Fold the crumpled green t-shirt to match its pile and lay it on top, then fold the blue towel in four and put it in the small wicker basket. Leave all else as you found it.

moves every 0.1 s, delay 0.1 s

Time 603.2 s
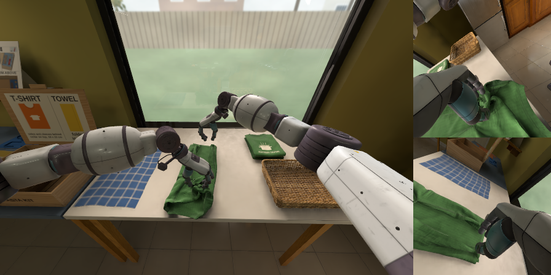C535 R504617418511599498403511522024t521536653i530580655m506581654e583560322 L490627342491600500400491498041t521472653i530411655m506411654e368562295 E500535

L500512499
L501509499500500502500
L500505499
L500502500
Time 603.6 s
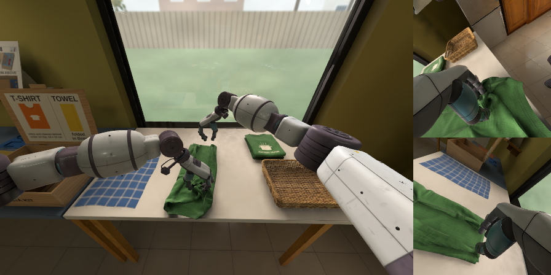C535 R504617418511599498403511522024t521536653i530580655m506581654e583560322 L490631342488599500401488498041t521472653i530411655m506411654e369564296 E500535

hold
L500500500
Li500503499m500501500
Lt500496500i500507499m500505500
hold
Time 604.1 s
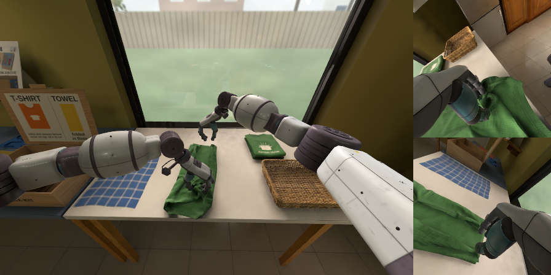C535 R504617418511599498403511522024t521536653i530580655m506581654e583560322 L490631341488599500401488498040t521472653i530412655m506411654e370564296 E500535

Li500504500m500505500
Lt500497500i500503500m500505500
Lt500497500i500503500m500505500
Lt500497500i500504500m500505500
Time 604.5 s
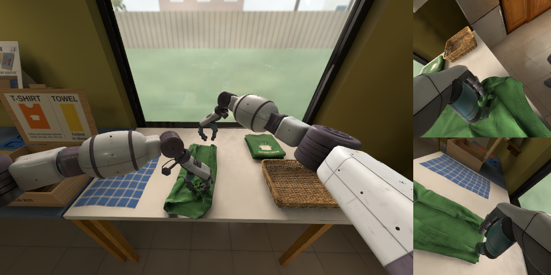C535 R504617418511599498403511522024t521536653i530580655m506581654e583560322 L490631341488599500401488498029t522468653i530419654m506418654e370564296 E500535

Lt500496500i500504500m500505500
Li500504500m500505500
Lt500496500i500504500m500505500
Lt499496500i500504500m500505500
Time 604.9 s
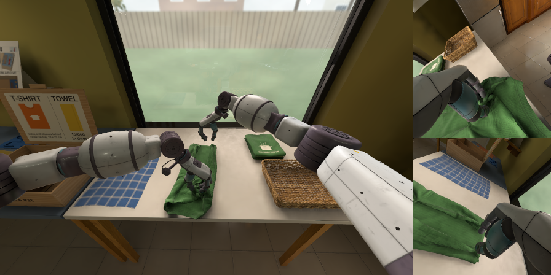C535 R504617418511599498403511522024t521536653i530580655m506581654e583560322 L490631341488599500401488498021t522465653i530423654m506424654e370564296 E500535

Lt499496500i500504500m500505500
Lt500496500i500504500m500505500
Lt500496500i500504500m500505500
Lt500496500i500504500m500505500
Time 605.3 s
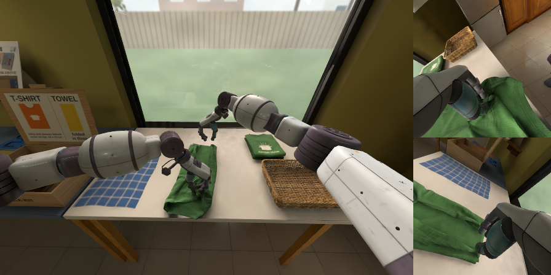C535 R504617418511599498403511522024t521536653i530580655m506581654e583560322 L490631341488599500401488498011t521460653i530427654m506430655e370564296 E500535

Lt500496500i500505500m500505500
Lt500496500i500505500m500506500
Lt500495500i500505500m500506500
Lt500495500i500505500
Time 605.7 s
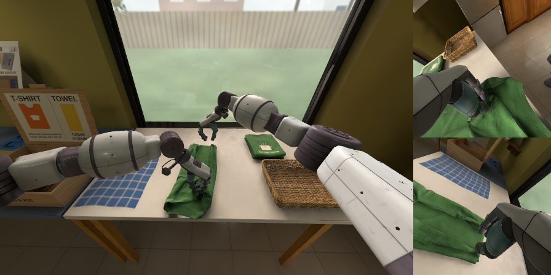C535 R504617418511599498403511522024t521536653i530580655m506581654e583560322 L490631341488599500401488498001t522456653i530433655m506436655e370564296 E500535

Lt500494500i500506499
Lt500494500
Lt500496499i499503499
Lt501486496i499509497m501505497
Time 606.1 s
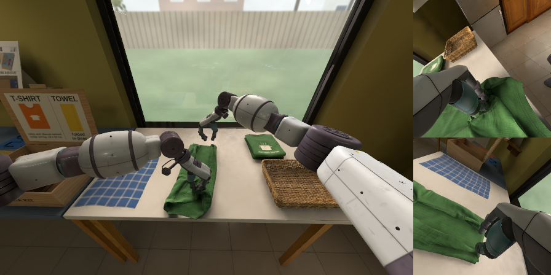C535 R504617418511599498403511522024t521536653i530580655m506581654e583560322 L490631341488599500401488498000t521454655i530436655m505438656e370564296 E500535

Lt502477491i499516494m501509495
Lt503470488i499520492m501511494
hold
hold
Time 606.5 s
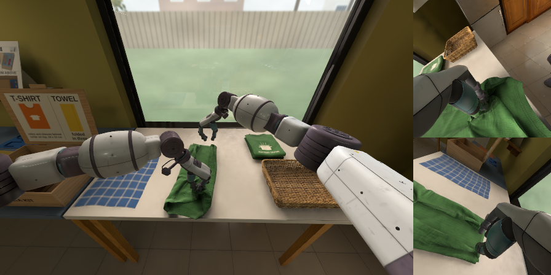C535 R504617418511599498403511522024t521536653i530580655m506581654e583560322 L490631341488599500401488498000t520453654i530439655m505438656e370564296 E500535

hold
hold
L497496500500500497500e495497496
L494493500500500494500
L490490500500500491500
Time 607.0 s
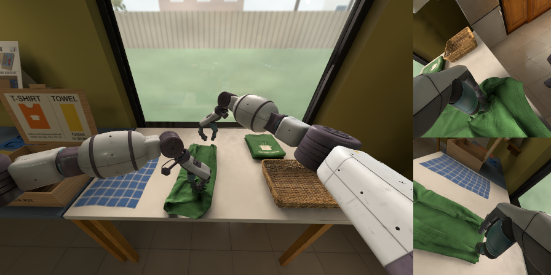C535 R504617418510599498403511522024t521536653i530580655m506581654e583560322 L489630341490600500400490498000t518453654i526438654m505438656e367563294 E500535

L488491499500500489500
L486494499500500488500
L486497500500500488500
L486500500500500488500
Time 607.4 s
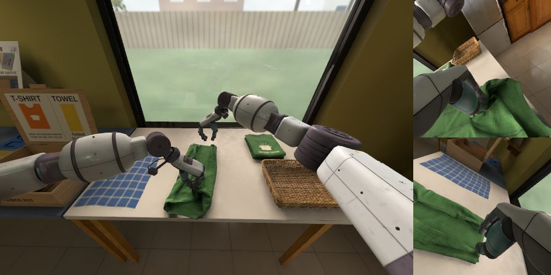C535 R504617418511599498403511522024t521536653i530580655m506581654e583560322 L484627341506600500400506498000t518453654i526438654m505438656e359566284 E500535

L487501500500500488500
L489501500500500490500
L492500500500500493500
L496501499500500496500
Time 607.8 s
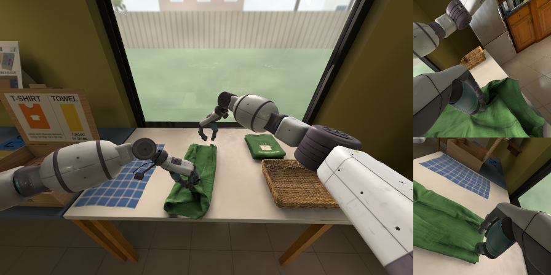C535 R504617418511599498403511522024t521536653i530580655m506581654e583560322 L480627341522598501402522498000t518453654i526438654m505438656e354570276 E500535

L499500500
hold
hold
L500501500
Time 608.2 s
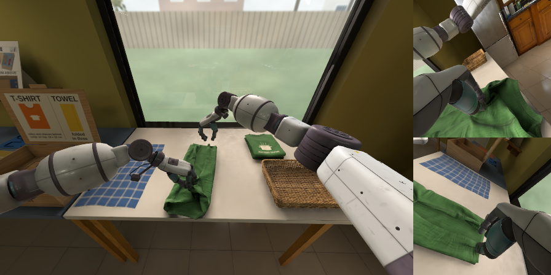C535 R504617418511599498403511522024t521536653i530580655m506581654e583560322 L480627341524597501403524498000t518453654i526438654m505438656e353570275 E500535

hold
L499504500500500498500e498500498
L499508500500500496500
L498511500500500495500
L498510500500499496500
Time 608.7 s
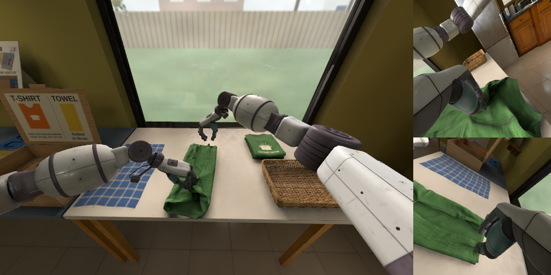C535 R504617418511599498403511522024t521536653i530580655m506581654e583559322 L479629341528596501404528498000t518453654i526438654m505438656e352572274 E500535

L499506500500499497500
L500502499500500499500
L500500500
hold
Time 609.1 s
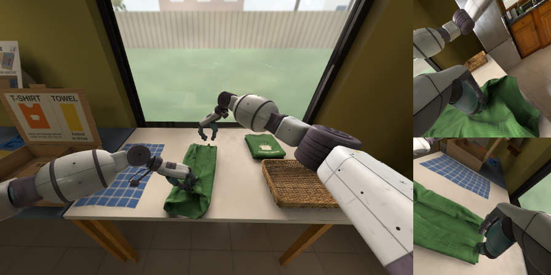C535 R504617418511599498403511522024t521536653i530580655m506581654e583560322 L479631341531595501405531498000t518453654i526438654m505438656e352574273 E500535

Lm502510494
L499500500t505480493i503510496m501503496
L498500500t504498497i502493500m501489499
L497499500t503511499i502482500m501486499
L497499500t502514500i502480500m501487500
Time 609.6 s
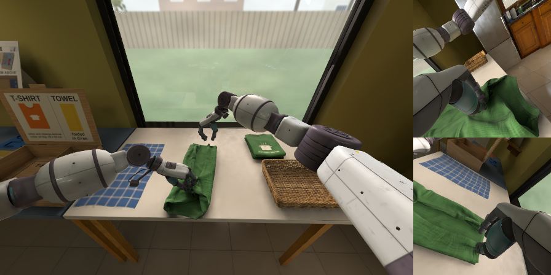C535 R504617418511599498403511522024t521536653i530580655m506581654e583560322 L479631341531595501405531498000t520452653i528436655m505432654e352573272 E500535

L497500500t501514501i502484499m500488500
L498500500t500506500i501494500m500494500
L498500500t500501500
L497500500
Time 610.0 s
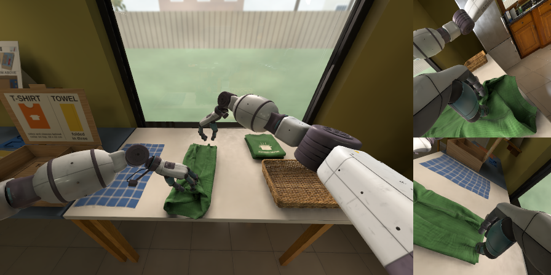C535 R504617418511599498403511522024t521536653i530580655m506581654e583560322 L478631341531595501405531498027t521466653i530418654m506419654e351573272 E500535

L498500500
hold
hold
hold
R501500500500500501500t500499500i500501500 L498495500t500501500i500499500m500498500
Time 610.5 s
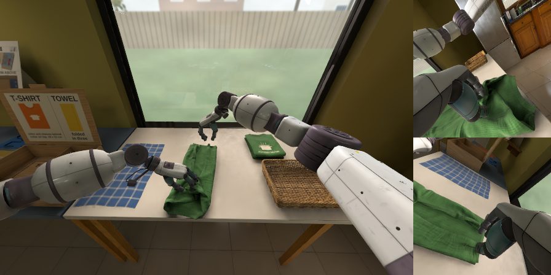C535 R504617418511599498403511522024t521536653i530580655m506581654e583560322 L477631341531595501405531498027t521466653i530418654m506419654e351573271 E500535

R502500500501500502500t500495500i500504500m500504500 L495488500500500501500i500498500
R504500500501501503500t500493500i500507500m500507500 L492481502
R505500499501502503500m500506500 L490477505500500502500t500501500e496485501
R507500499501502504500i500503500 L489476517499499504500e500484508
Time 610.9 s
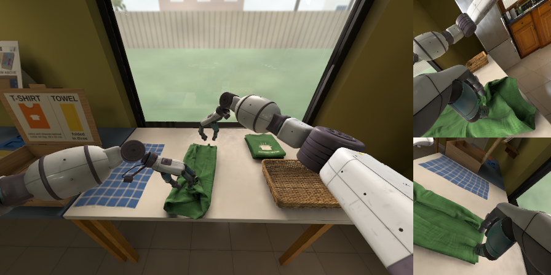C535 R505617418507600498403507524034t521531653i530585655m506586654e585561321 L474625342530595501405530498029t521466653i530417654m506417654e350571271 E500535

R508501500501501504500 L490476530499498504500e506486515
R509502501501501504500 L493481540499498504500
R508502500501501505500 L496487546500498504500
R508503500501502504500 L498494547500497504500
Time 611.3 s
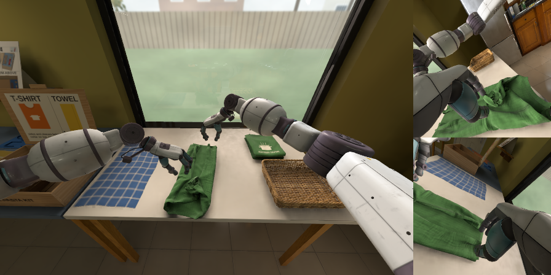C535 R509618418500600500403500526038t521529653i530587655m506587654e592564319 L470616358524597501403524495030t521467653i530417654m506417654e355566279 E500535

R507502500500502503500 L501498548500496503500e522496528
R504502499500502503500 L502500550500496502500
R504503499501502503500 L502501551501497502500
R505504500501502503500 L503503551501496502500e529500528
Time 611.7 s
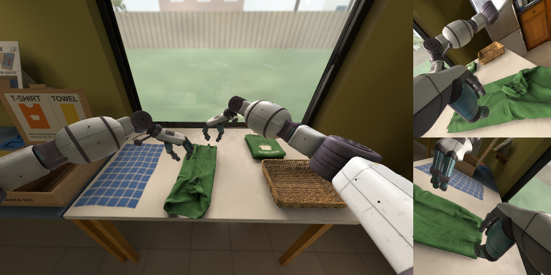C535 R510619418496600501404496528038t521529653i530587655m506587654e595566317 L470615377521598501403521490030t521467653i530417654m506417654e362565289 E500535

R505504500501502503500 L504502551501496502500e531497529
R504504499501503503500e509502496 L503502549501496502500e531497528
R503505499501503503500 L503504545501496503500
R503504499501503503500 L503506542501497503500
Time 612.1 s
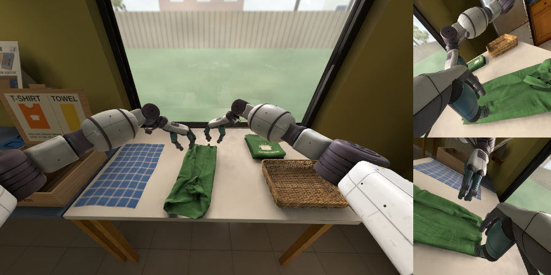C535 R512620418492600503406491533038t521529653i530587655m506587654e599568315 L471616400518598502403518484030t521467653i530417654m506417654e379565303 E500535

R502506498501503502500 L504510539501498502500
R503507500501503502500 L505515536501498502500
R503508500500503503500 L505516533501498502500e534500519
R502507500500503502500 L504514527501498502500
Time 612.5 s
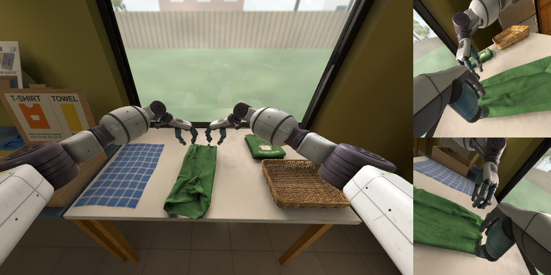C535 R513623417488599504408488537038t521529653i530587655m506587654e602571312 L473621416516599502403516482030t521467653i530417654m506417654e395566313 E500535

R501505499501502501500 L503511518
R499502499501501501500 L501506509
hold
L500500500
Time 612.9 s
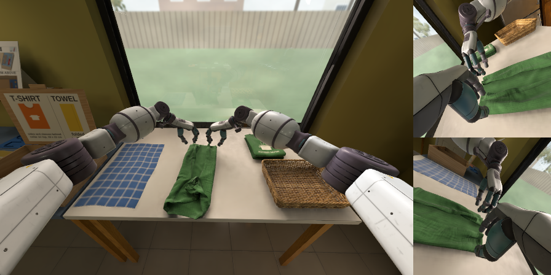C535 R513625417487599505409486539038t521529653i530587655m506587654e603572312 L474624421515599503403515481030t521467653i530416654m506417654e401566315 E500535

L500501500500500501500
L500501500
Rt500499500i500501500m500501500 Lt500502500i500498500m500498500
R500502502500499500500t500498500i500502500m500502500 L501503501500501500500t500506500i500495500m500494500
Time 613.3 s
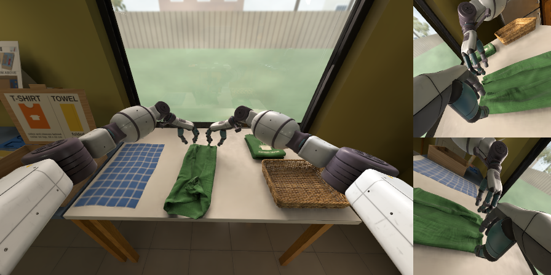C535 R513625417487599505409486539038t521529653i530587655m506588654e603572312 L474624421514599503403514481030t521467653i530416654m506417654e401566315 E500535

R500505503500497499500 L502505503500503500500t500506500i500495500
R500510505500496499500 L504509505500505501500
R500512506500495499500 L505512506500506501500
R500514504499495499500 L505514504500506501500
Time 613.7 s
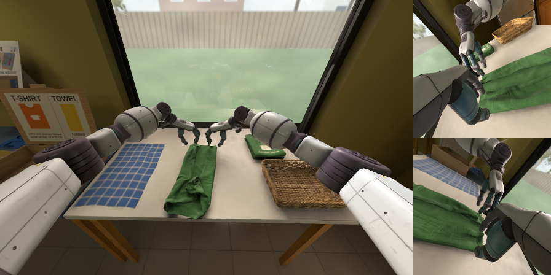C535 R513628419488599505407487534041t521527653i530589655m506589654e601573313 L475627423513599502402513486041t521473653i530411654m506411654e406567317 E500535

R500514502499496499500 L502514502500505502500
R500514501500497498500 L500514501500503502500
R499513501500497498500 L501513500500502501500
R499511500 L501511500500502501500
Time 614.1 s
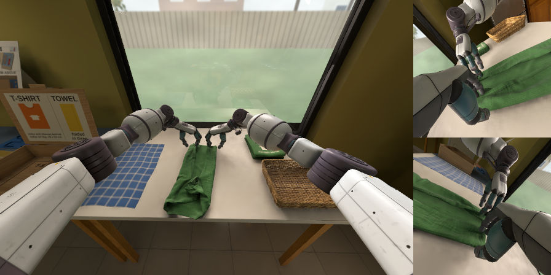C535 R513634420490599503405489528041t521527653i530589655m506589654e594576315 L476633424512599501401512493041t521473653i530411654m506411654e415569320 E500535

R500509500 L501509501
R501505500500499500500 L500505500500501501500
hold
R500501501t500499500 L500502500
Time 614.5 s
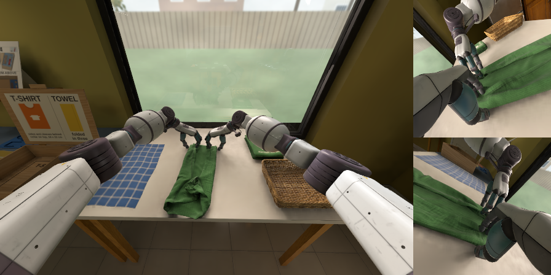C535 R513637420490599503404489527041t521528653i530589655m506589654e593577315 L476635424510599501401511495041t521473653i530411654m506411654e417569320 E500535

hold
Rt500502500i500497500m500498500 Lt500498500i500501500m500501500
Rt500505500i500494500m500495500 Lt500495500i500504500m500505500
R499501500i500494500 L501502500
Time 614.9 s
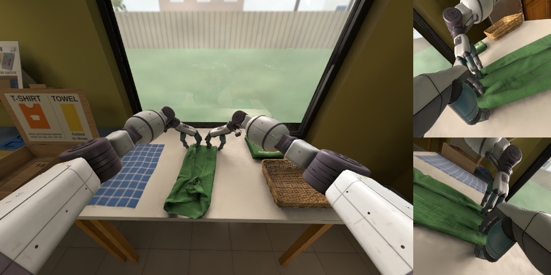C535 R513637420490599503404490527040t521528653i530588655m506588654e593577315 L476635424510599501401510495040t521472653i530411654m506411654e417569320 E500535

Rt500504500i500494500m500495500 Li500504500m500505500
Rt500504500i500494500m500495500 Lt500496500i500504500m500505500
Ri500494500m500495500 Li500504500m500505500
Rt500504500i500493500m500495500 Lt500497500i500504500m500505500
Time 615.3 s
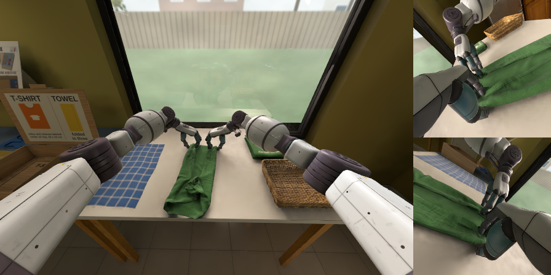C535 R513637420490599503404489527026t522534653i530579655m506581654e593577315 L476635424510599501401510495028t521467653i530417654m506419654e417569320 E500535

Rt500504500i500493500m500495500 Lt500497500i500505500m500505500
Rt500504500i500493499m500495500 Lt500496500i500505500m500505500
Rt500504500i500493499m500495500 Li500505500m500505500
R500500501t500504500i500493500m500495500 Lt500496500i500505500m500505500
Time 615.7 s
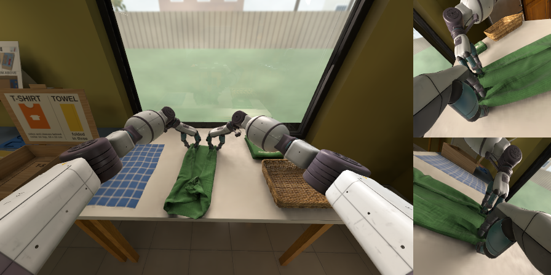C535 R513637420490599503404489527016t522537653i530572655m506576655e593577315 L476635424511599501401511495021t521464653i530422655m506423654e417569320 E500535

Rt500505500i500495500m500495500 Lt500496500i500505500m500505500
Rt500505500i500494500m500495500 Lt500496500i500505500m500505500
Rt499505500i500493499m500495500 Lt500496500i500506500m500505500
Rt499505500m500495500 Lt500496500i500506500m500505500
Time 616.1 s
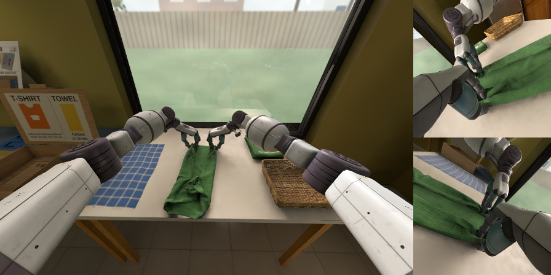C535 R513637420490599503404489527004t522543653i530565655m506569655e593577315 L476635424511599501401511495011t522459653i530428655m506429655e417569320 E500535

Rt500506500i500495499m500494500 Lt500495500i500506500m500506500
Rt500507500m500494500 Lt500495500i500507500m500506500
Rt500506499m500494499 Lt500495500i500508499m500506500
Rt501513496i499490497m501496498 Lt500494499i500508498m500506499
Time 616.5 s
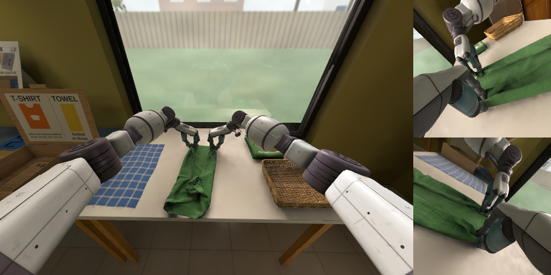C535 R513636420490599503404489527000t521544655i530564655m505564655e593577315 L476635424511599501401511495001t521455654i530434656m506434655e417569320 E500535

Rt502524492i499484494m501492496 Lt500494499m500506499
Rt503532488i498479491m501490495 Li499506498m500503498
Lt501484495i499512496m500504497
Lt503475491i499518493m501507496
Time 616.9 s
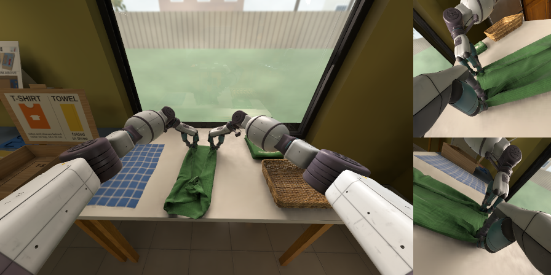C535 R513637420490599503404489527000t521546654i532562655m506563655e593577315 L476635424511599501401511495000t521455654i530436655m506438654e417569320 E500535

Lt503471489i499521491m501508496
hold
hold
R499501500
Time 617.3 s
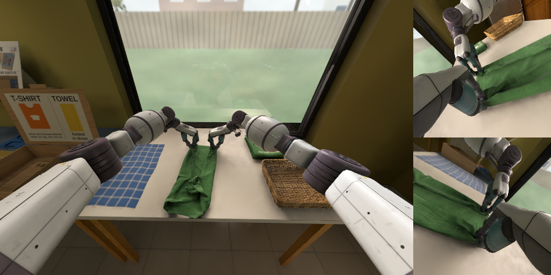C535 R513636420490599503404489527000t520546654i532562655m506563655e593577315 L476635424511599501401511495000t519454653i527436655m506439653e417569320 E500535

L501503500
R499502501
hold
L501503501
